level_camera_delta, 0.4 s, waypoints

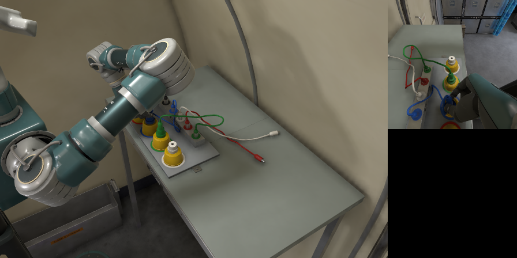R -143 696 850, 41 82 40, 23 33 -92, 2, tips 15 35 124, 16 59 126, 6 45 63, -10 43 56, -22 37 54. Base. Camera 794, 0 67 74, 100 0 0

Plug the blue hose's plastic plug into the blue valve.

R502500499500500500498t502514495i503484494m500500500r500500500l500500500 B500500500
